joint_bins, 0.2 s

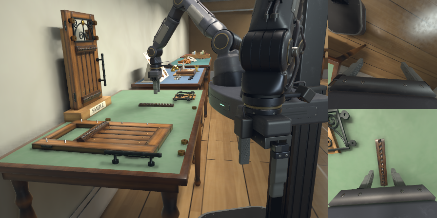R joints 45 35 -7 94 -14 37 -19, 343 -544 92, 0 1 -100, 36 93 1, 50. L joints 42 23 -14 107 -11 35 -46, 282 520 134, 0 0 -100, 0 100 0, 110. Torso joints 579. Base. Camera 517 934 385, -14 -96 -26, -99 15 -4

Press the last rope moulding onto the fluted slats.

128 128 128 128 128 128 128 116 128 128 128 128 128 128 128 255 128 128 128 128
